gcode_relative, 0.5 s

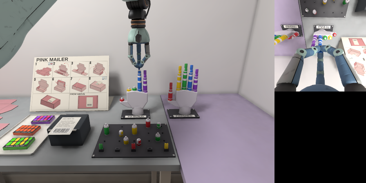R 598 82 253, 0 0 -100, 0 100 0, 1, tips 0 -7 146, 7 4 146, -8 5 146. Base. Camera -16 -276 400, 80 48 -36, 51 -86 -3

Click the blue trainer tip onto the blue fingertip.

G91 G1 X0.3 Y0.1 Z-8.0 A0.0 B0.0 C0.0 S0.2
